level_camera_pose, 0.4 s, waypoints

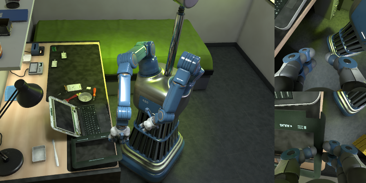R 7 1237 960, -8 100 -2, 97 8 21, 11, tips 0 -19 109, 15 14 110, -15 14 110. L 164 1238 1079, -40 84 37, 71 3 70, 20, tips 0 22 116, 15 -20 117, -15 -20 117. Camera 1324, 6 67 74, 100 -9 0
R502809490492600498597508521011t500500500i500500500m500500500 L541810520460584537571503570020t500500500i500500500m500500500

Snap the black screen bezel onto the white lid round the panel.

R504795492488599497597512519000t500511492i501493496m500494496
